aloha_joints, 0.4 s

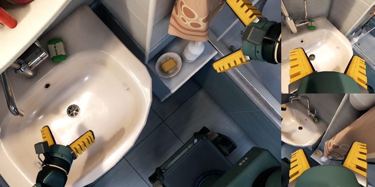R joints 17 -8 18 124 7 17 116, 508 -203 641, 73 25 -64, 60 -69 41, 87. L joints 26 34 10 110 68 31 53, 597 196 394, 50 -66 -57, -73 -67 13, 87. Torso joints 104. Camera 491 31 1171, 7 -7 -100, -67 -74 0
[0.446, 0.599, 0.169, 1.922, 1.192, 0.542, 0.924, 1.00, 0.292, -0.144, 0.310, 2.161, 0.114, 0.303, 2.031, 1.00, 0.104]

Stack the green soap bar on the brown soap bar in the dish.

[0.301, 0.802, 0.174, 1.700, 1.311, 0.322, 1.027, 0.80, 0.291, -0.144, 0.309, 2.161, 0.116, 0.304, 2.029, 1.00, 0.105]
